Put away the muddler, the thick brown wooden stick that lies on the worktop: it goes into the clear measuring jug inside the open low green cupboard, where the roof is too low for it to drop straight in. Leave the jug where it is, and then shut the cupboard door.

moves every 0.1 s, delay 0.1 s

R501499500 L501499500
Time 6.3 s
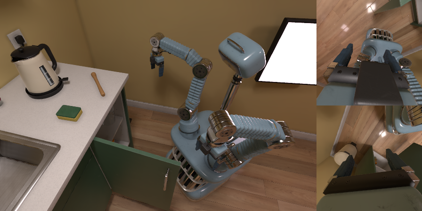C546 R504681502500600500553500415094e570645464 L558671337500600500447500585094e629648351

R494496499499500501500
R483492498499499502500
R468484496498500504500
R456477492497501506496
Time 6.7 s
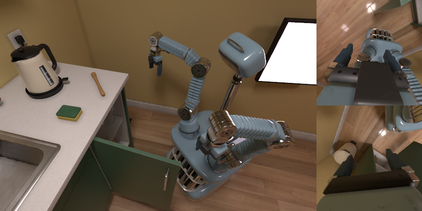C546 R499679502498600499553500415094e568645465 L558671337500600500447500585094e629648351

R449470488496503509500
R446465484496506511494
R446462480497509512500
R448460476497512514497
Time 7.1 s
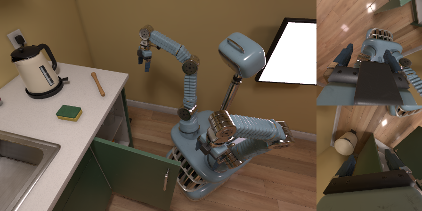C546 R479667496487599495548502412087e555646473 L558671337500600500447500585094e629648351

R450458472498516516500
R453457469498519517496
R458458463497524519500
R463460457497528521496
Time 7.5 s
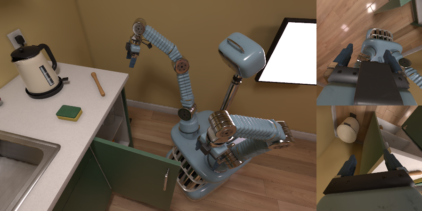C546 R459651485466594498525507404080e540649479 L558671337500600500447500585094e629648351

R473465450497532521500
R481472445497535521495
R491480440497535520500
R500487437496533519497
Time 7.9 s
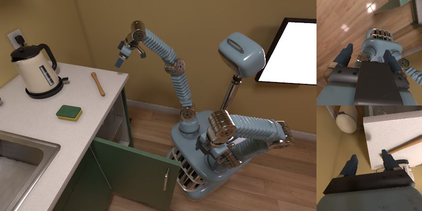C546 R449639462443580519472503404071e530651475 L558671337500600500447500585094e629648351

R506494441495528516500
R509498448495522512500
R509501454496518509497e485503468
R509502455496516507500e495500462
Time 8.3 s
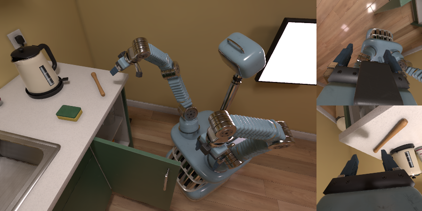C546 R451638442438571533445490417065e525652467 L558671337500600500447500585094e629648352

R509502454495515506497e504497456
R509501460496512505500e507498459
R508500470497508504500e506500468
R505500485e504501482
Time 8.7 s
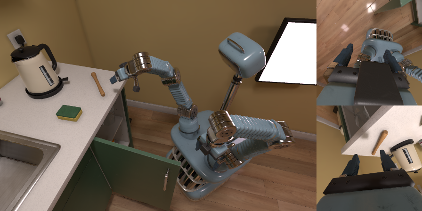C546 R455639425440569541431481430062e524652451 L558671337500600500447500585094e629648352

R502499494499501501500e502500493
Re500500499
hold
hold
hold
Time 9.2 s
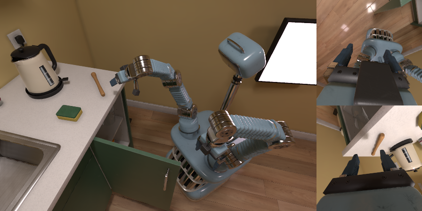C546 R455639422440568541430479432062e526652447 L558671337500600500447500585094e629648352

hold
R501497502
hold
hold
hold
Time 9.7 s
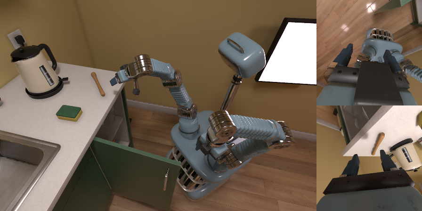C546 R455639422440568541430479432062e526652447 L558671337500600500447500585094e629648352

R491504501500500500497
R480510502500500500495
R468516502
R463518502500500500497
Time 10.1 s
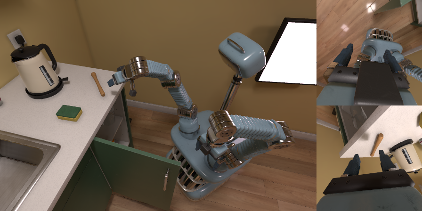C546 R450642423440569541430479432057e524653446 L558671337500600500447500585094e629648352

R461519501
R464519502500500501495
R474517501
R485515500500500501494
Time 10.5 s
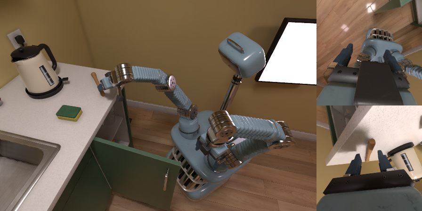C546 R435650423440568542429480432049e517657443 L558671337500600500447500585094e629648352

R492513498
R496512499
R499507499
hold
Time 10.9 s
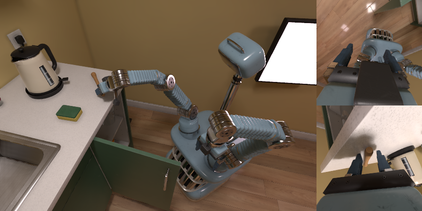C546 R431656422440568542430479432043e516657446 L558671337500600500447500585094e629648352

R501500500
R501500500499499499460
R501500500499500499460
R501500500499500500460
R501499500500500500473
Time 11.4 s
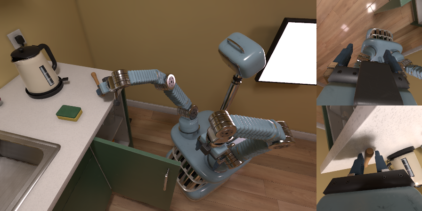C546 R431657422440568541430479432024e516657446 L558671337500600500447500585094e629648352

hold
hold
hold
hold
R500493502508497501500
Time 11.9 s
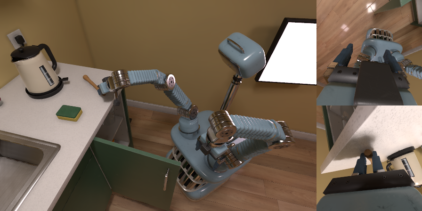C546 R431657422440568541430479432021e516657446 L558671337500600500447500585094e629648352

R499486503518493502500
R501479503529488503500
R504475503536484505500
R510475502539479506500
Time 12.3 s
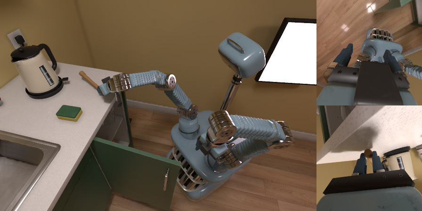C546 R431652423434557550437494423021e517656446 L558671337500600500447500585094e629648352

R515477501539476506500
R522482500536472505500
R528487498534470504500
R536492497532468502500
